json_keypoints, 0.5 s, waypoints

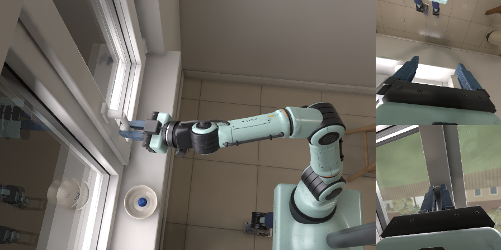R 577 -195 1312, 93 -12 -34, 13 99 0, 17. L 311 173 1269, 0 0 -100, 0 100 0, 94. Camera 380 107 2220, 4 -34 -94, -99 -11 0
{"right": {"points": [465.1, -180.5, 1352.8, 574.7, -212.7, 1311.8, 579.3, -176.3, 1311.8]}, "left": {"points": [311.1, 173.3, 1389.0, 311.5, 230.4, 1269.0, 311.4, 116.4, 1269.0]}}

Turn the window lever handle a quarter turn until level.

{"right": {"points": [465.1, -207.1, 1354.7, 575.9, -242.6, 1323.3, 578.3, -223.6, 1316.9]}, "left": {"points": [311.5, 173.2, 1389.1, 311.9, 230.2, 1269.1, 311.7, 116.2, 1269.1]}}
